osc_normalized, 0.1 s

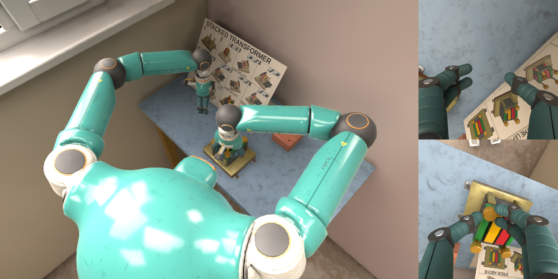R 335 -35 114, 9 3 -100, 6 100 4, 18, tips 0 -17 145, 12 17 146, -12 17 147. L 541 135 76, -1 0 -100, 98 18 -1, 49, tips 0 34 146, 12 -32 147, -12 -32 147. Base. Camera -96 -183 916, 48 24 -84, 37 -93 -6

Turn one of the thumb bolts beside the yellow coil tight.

[-0.003, 0.000, -0.003, 0.012, 0.005, -0.182, 0.80, 0.000, 0.006, 0.000, 0.000, -0.007, 0.000, 0.000, 0.000, 0.000, 0.000, 0.000, 0.000, 0.000, 0.000, 0.000, 0.22, 0.000, 0.000, 0.000, 0.000, 0.000, 0.000, 0.000, 0.000, 0.000, 0.000, 0.000, 0.000]
